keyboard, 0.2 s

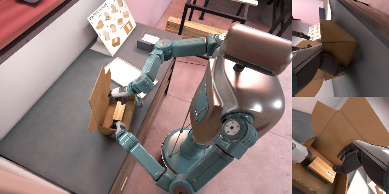R -104 818 509, -14 99 6, -98 -15 14, 30, tips 15 25 125, 21 70 125, 4 70 125. L -138 935 386, -65 76 4, -9 -2 -100, 4, tips 13 -33 124, 19 -51 125, 4 -52 125. Base. Camera 957, 4 83 55, 100 -5 0

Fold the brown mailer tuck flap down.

R> a4 r42 w1 j4 x7 thumb 0 3 -1 index 0 -3 -1 middle 0 -3 0 L> x4
